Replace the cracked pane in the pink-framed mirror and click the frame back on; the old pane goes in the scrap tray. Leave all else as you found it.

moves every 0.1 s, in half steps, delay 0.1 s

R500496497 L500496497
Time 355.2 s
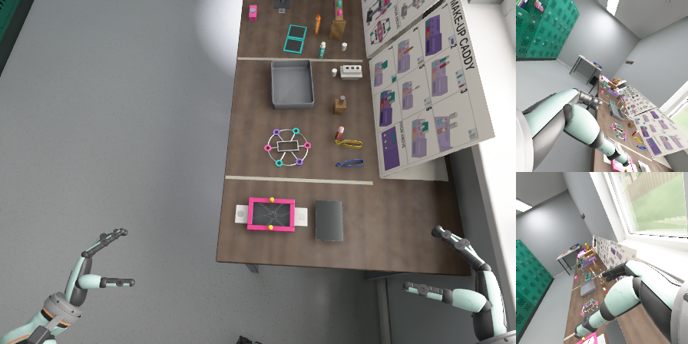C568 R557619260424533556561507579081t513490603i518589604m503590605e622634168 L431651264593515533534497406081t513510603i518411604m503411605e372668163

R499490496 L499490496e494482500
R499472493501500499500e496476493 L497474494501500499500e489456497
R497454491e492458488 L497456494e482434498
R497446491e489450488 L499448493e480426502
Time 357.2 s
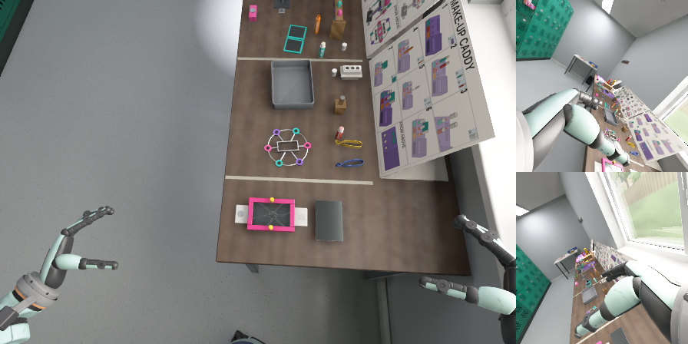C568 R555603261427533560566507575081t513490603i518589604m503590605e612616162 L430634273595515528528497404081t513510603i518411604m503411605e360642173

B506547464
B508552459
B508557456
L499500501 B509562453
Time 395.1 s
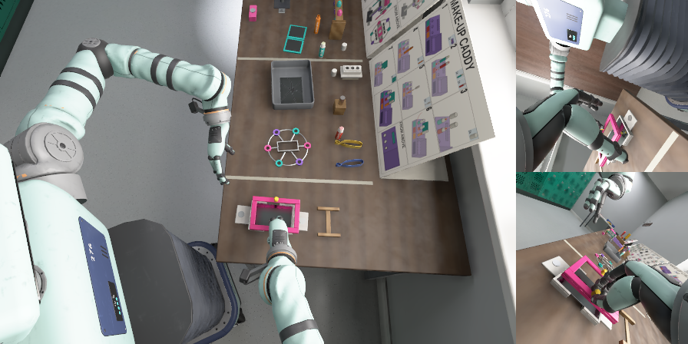C568 R503699287497597525508476597000t513533603i522548607m505542604e520635186 L474681324530591472516525596081t512508604i517413605m503413605e398644378

Rt500504499
hold
hold
hold
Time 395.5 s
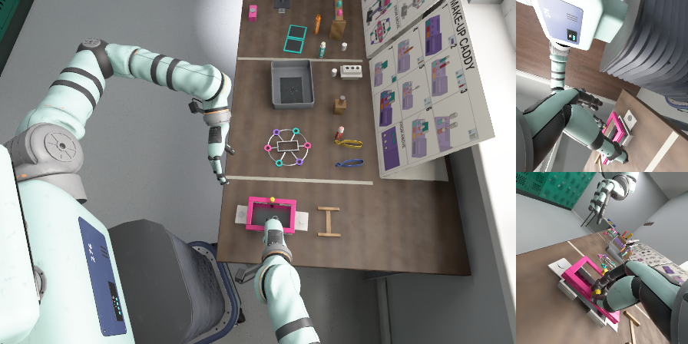C568 R501700287497597524508476597000t513532604i521548607m505542603e520637187 L474681324530591472516525596081t512508604i517413605m503413605e398644378

hold
R500498497
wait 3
R496504504490502498500
R493510510483504497500
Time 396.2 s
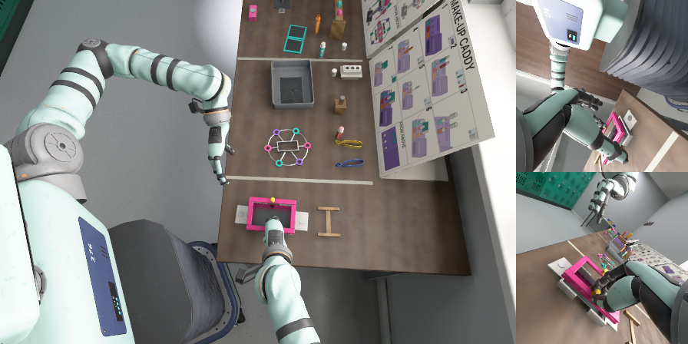C568 R501700287497597523508477597000t513532604i521548607m505542603e520637187 L474681324530591472516525596081t512508604i517413605m503413605e398644378

R493510507487504498500
R497508503t500506498
R499504499t500505499i498492498m501502501
R499500496
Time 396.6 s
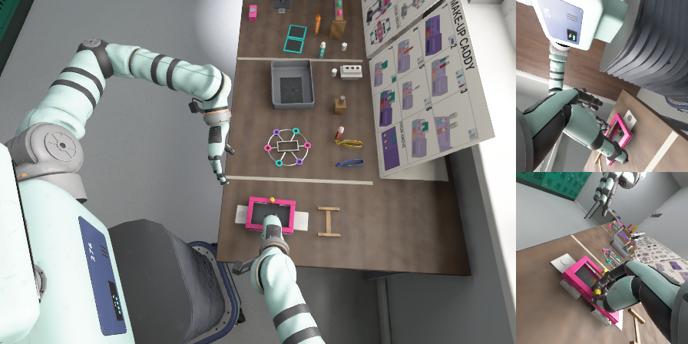C568 R500703288498599516510485598000t513532604i521548607m505542603e521636193 L474682324530591472516525596081t512508604i517413605m503413605e398644378

R503498492
R507498487
R506496489
R502498493
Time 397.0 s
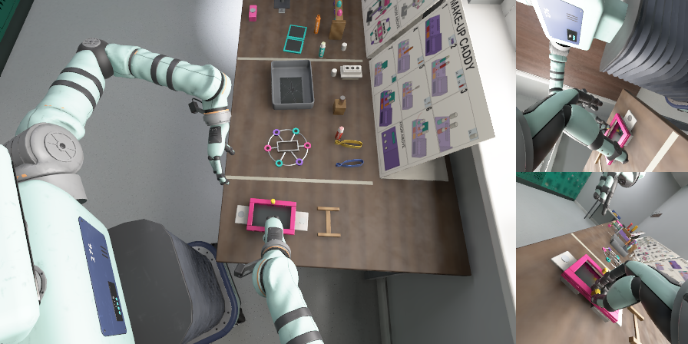C568 R502703287498599516510485598000t513533604i522549607m505543604e521636192 L474681324530591472516525596081t512508604i517413605m503413605e398644378

R500504494508500503500
R500510494514500506500
R500510494510500505500
R500506497
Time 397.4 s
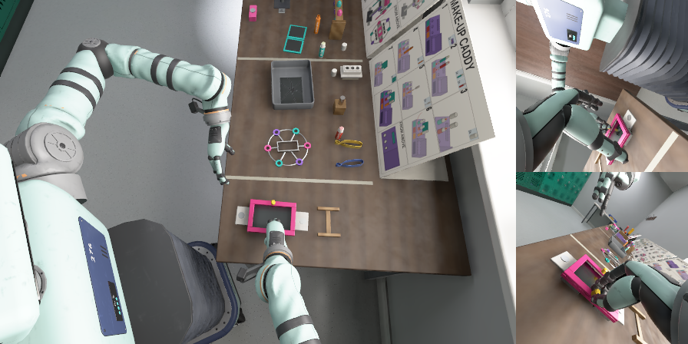C568 R502705286495598521510479597000t513533604i522549607m505543604e520639188 L474681324530591472516525596081t512508604i517413605m503413605e398644378

R499502499
hold
Rt501505498i497491497m500500501
Rt501506498m500499500
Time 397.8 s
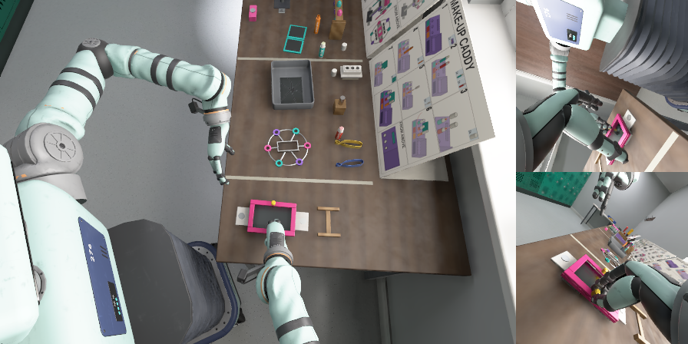C568 R502705286495597522510478597000t512533604i522548607m505543604e519640187 L474681324530591472516525596081t512508604i517413605m503413605e398644378

R499500499t501505498i497493498
Rt500502500i499498500m500501500
Rt500499500i500501500
Ri500501500m500502500
